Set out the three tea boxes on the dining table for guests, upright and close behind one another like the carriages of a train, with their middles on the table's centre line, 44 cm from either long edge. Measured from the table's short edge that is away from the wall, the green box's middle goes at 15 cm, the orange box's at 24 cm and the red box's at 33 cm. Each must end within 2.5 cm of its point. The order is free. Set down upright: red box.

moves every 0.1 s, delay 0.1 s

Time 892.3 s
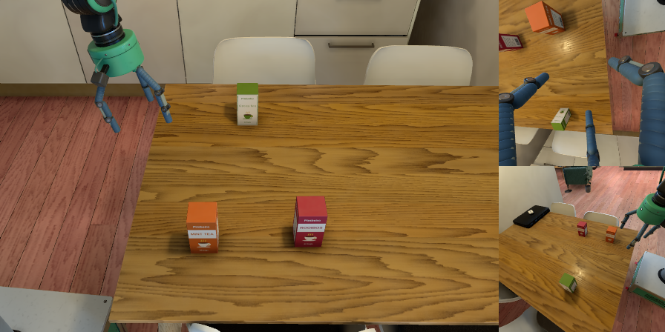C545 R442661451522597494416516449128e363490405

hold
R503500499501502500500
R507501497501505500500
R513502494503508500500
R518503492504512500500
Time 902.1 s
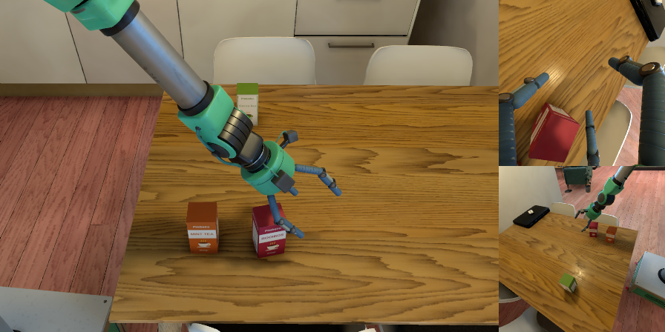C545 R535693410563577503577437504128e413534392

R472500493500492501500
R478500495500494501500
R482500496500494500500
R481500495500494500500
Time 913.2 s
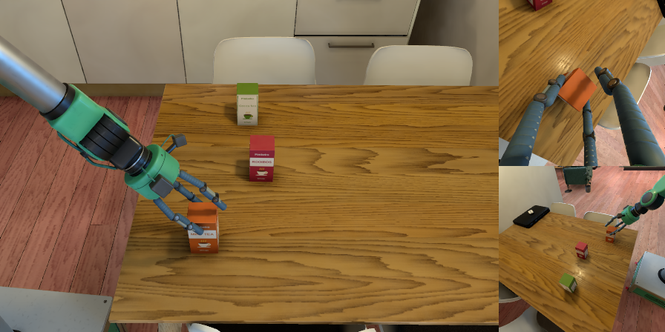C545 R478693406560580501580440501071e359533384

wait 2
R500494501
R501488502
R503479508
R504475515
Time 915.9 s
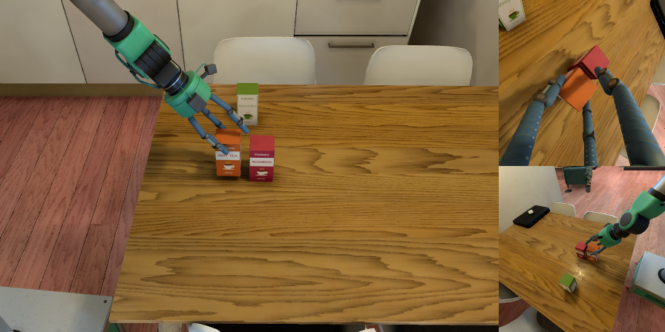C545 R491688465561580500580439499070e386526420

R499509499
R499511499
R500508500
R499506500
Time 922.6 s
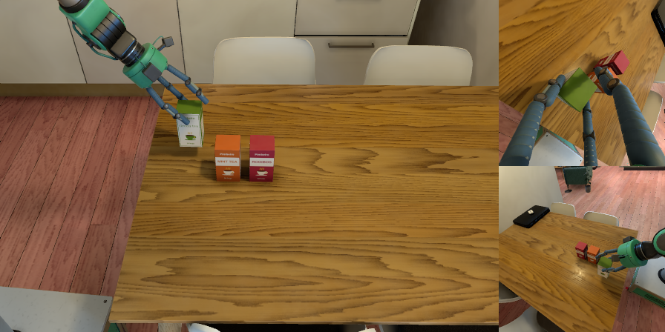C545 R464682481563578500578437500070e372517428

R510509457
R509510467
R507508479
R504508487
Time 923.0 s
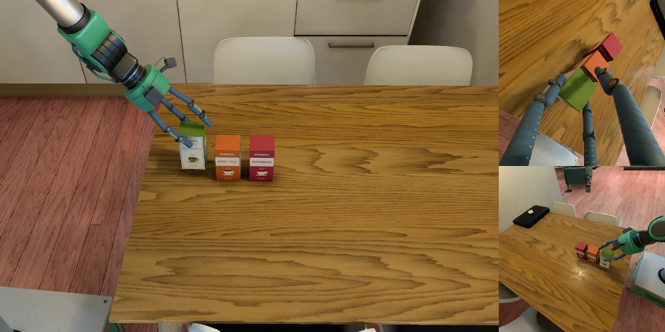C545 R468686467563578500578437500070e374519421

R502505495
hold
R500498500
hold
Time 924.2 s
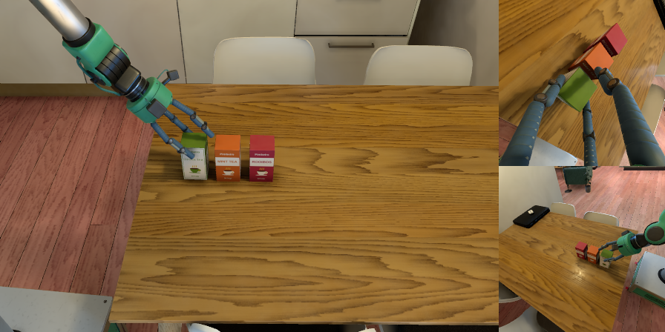C545 R468693465563578499578437500070e376523422

R500501500
hold
hold
hold
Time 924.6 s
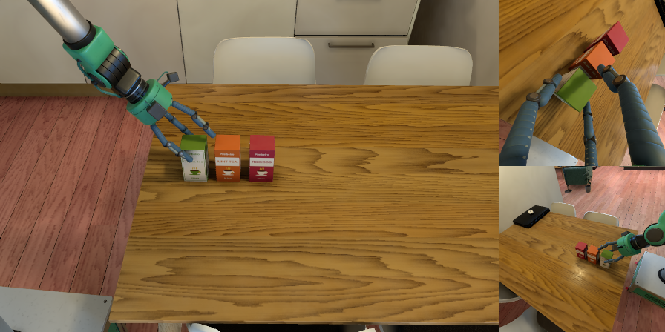C545 R468693465563578499578437500093e376524423

hold
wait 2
R500490500500500500533
R499478500
R496463500e482476484
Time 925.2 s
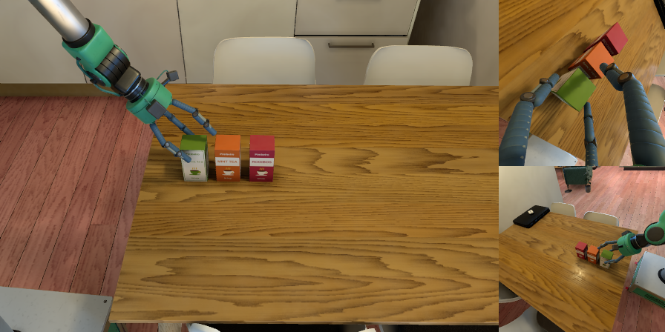C545 R468691465563578499578437500095e376523422

R493457499
R491455500
R490462500
R490473500
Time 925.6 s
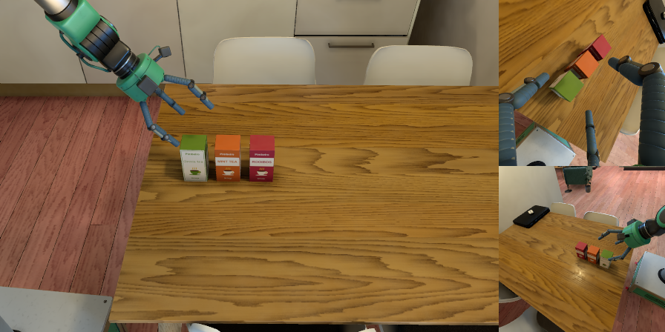C545 R465674465563578500578437500128e368512416

R492480500
R497491501
R499497500
hold
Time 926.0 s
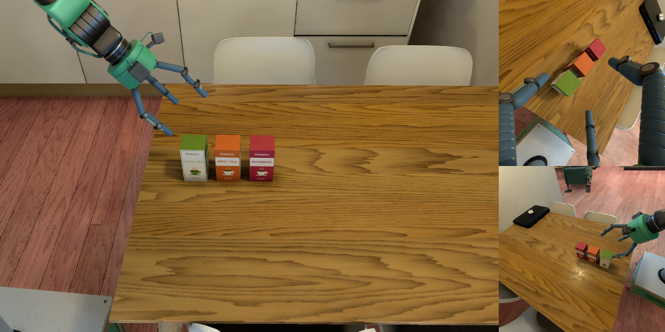C545 R462667465563578499578437500128e364506413

hold
hold
hold
hold
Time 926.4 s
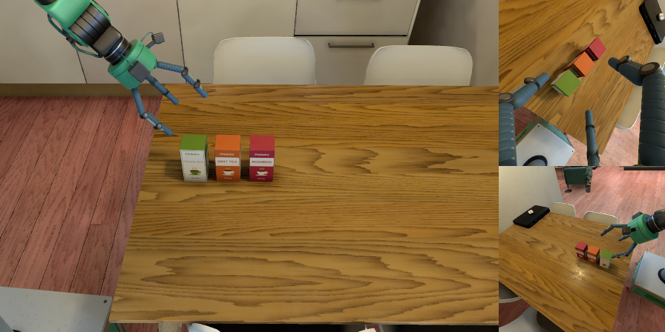C545 R462667465563578499578437500128e364505413

hold
hold
hold
hold
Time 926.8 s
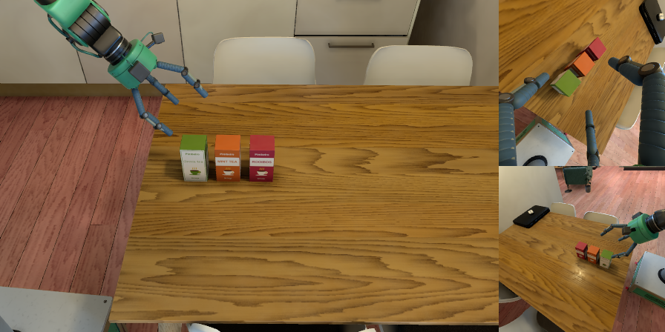C545 R462667465563578499578437500128e364505413

done
